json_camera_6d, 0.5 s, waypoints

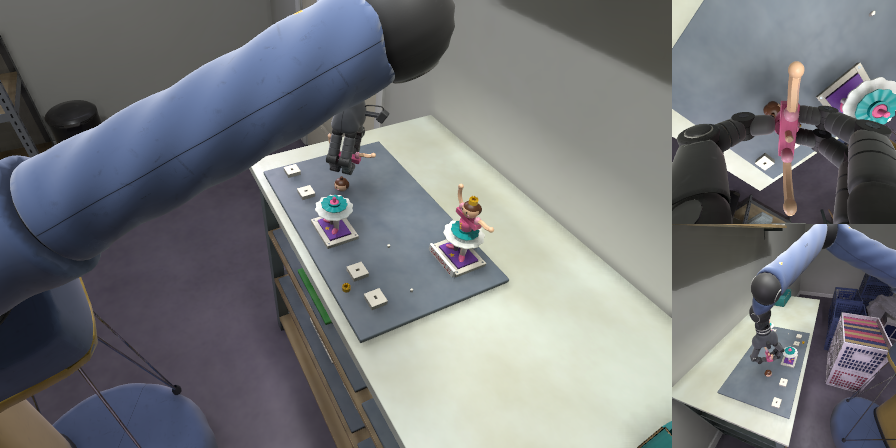R 28 -145 1095, -2 74 67, -35 62 -70, 18, tips 0 -21 157, 15 20 159, -15 20 160. Camera 764, 1 -72 -69
{"arm": {"position": [0.028, -0.145, 1.095], "rotation": [0.935, 0.255, -0.248, -0.355, 0.622, -0.698], "gripper": 0.018, "thumb": [0.000, -0.021, 0.157], "index": [0.015, 0.020, 0.159], "middle": [-0.015, 0.020, 0.160]}}

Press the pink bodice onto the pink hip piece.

{"arm": {"position": [0.008, -0.102, 1.020], "rotation": [0.529, 0.603, -0.598, -0.846, 0.319, -0.426], "gripper": 0.003, "thumb": [0.000, -0.006, 0.149], "index": [0.015, 0.006, 0.152], "middle": [-0.015, 0.004, 0.152]}}
